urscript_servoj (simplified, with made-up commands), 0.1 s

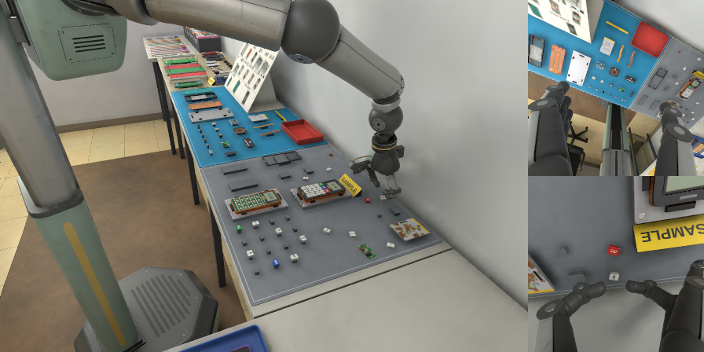R joints 74 53 -107 56 -50 2 31, 600 -548 31, 18 -7 -98, 40 92 1, 25, tips 0 -23 129, 23 102 130, 0 21 131, -23 101 130. L joints 130 4 -125 74 -72 46 -115, 596 52 429, 0 0 -100, 0 -100 0, 126, tips 0 76 145, 23 -74 147, 0 -74 147, -23 -74 147. Torso joints 883. Base. Camera -113 -866 557, 54 63 -56, 76 -65 0
right: servoj([1.2945, 0.9292, -1.8658, 0.9747, -0.8653, 0.0425, 0.5384])
right: rq_move(204)
right: set_thumb([0.000, -0.023, 0.129])
right: set_index([0.023, 0.102, 0.130])
right: set_middle([0.000, 0.021, 0.131])
right: set_ring([-0.023, 0.101, 0.130])
left: servoj([2.2689, 0.0731, -2.1849, 1.2981, -1.2505, 0.8095, -2.0043])
left: rq_move(0)
left: set_thumb([0.000, 0.076, 0.145])
left: set_index([0.023, -0.074, 0.147])
left: set_middle([0.000, -0.074, 0.147])
left: set_ring([-0.023, -0.074, 0.147])
set_torso([0.883])
set_base([0.000, 0.000, 0.0000])

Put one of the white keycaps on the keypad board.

right: servoj([1.2631, 0.8853, -1.8557, 0.8944, -0.8497, 0.0452, 0.5744])
right: set_index([0.023, 0.103, 0.129])
right: set_ring([-0.023, 0.103, 0.129])
left: servoj([2.2706, 0.0753, -2.1823, 1.3027, -1.2514, 0.8083, -2.0020])
set_base([0.000, 0.000, 0.0004])
